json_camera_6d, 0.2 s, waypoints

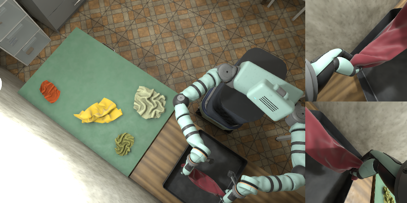R 181 365 1087, 1 25 97, -57 80 -20, 0, tips 13 33 104, 14 46 105, 3 43 105. L 370 488 1054, 2 24 97, 57 -80 19, 0, tips 16 -36 103, 19 -47 106, 5 -40 103. Base. Camera 1245, -1 -25 -97
{"right": {"position": [0.181, 0.365, 1.087], "rotation": [0.823, 0.549, -0.149, -0.569, 0.799, -0.197], "gripper": 0.000, "thumb": [0.013, 0.033, 0.104], "index": [0.014, 0.046, 0.105], "middle": [0.003, 0.043, 0.105]}, "left": {"position": [0.370, 0.488, 1.054], "rotation": [-0.822, -0.549, 0.151, 0.569, -0.799, 0.193], "gripper": 0.000, "thumb": [0.016, -0.036, 0.103], "index": [0.019, -0.047, 0.106], "middle": [0.005, -0.040, 0.103]}, "base": [0.000, 0.000, 0.000]}

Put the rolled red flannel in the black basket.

{"right": {"position": [0.172, 0.382, 1.114], "rotation": [0.823, 0.547, -0.152, -0.568, 0.798, -0.200], "gripper": 0.000, "thumb": [0.016, 0.055, 0.094], "index": [0.017, 0.032, 0.099], "middle": [0.004, 0.036, 0.100]}, "left": {"position": [0.360, 0.510, 1.080], "rotation": [-0.833, -0.535, 0.143, 0.553, -0.807, 0.205], "gripper": 0.000, "thumb": [0.016, -0.055, 0.094], "index": [0.016, -0.030, 0.098], "middle": [0.004, -0.037, 0.101]}, "base": [0.000, 0.000, 0.000]}
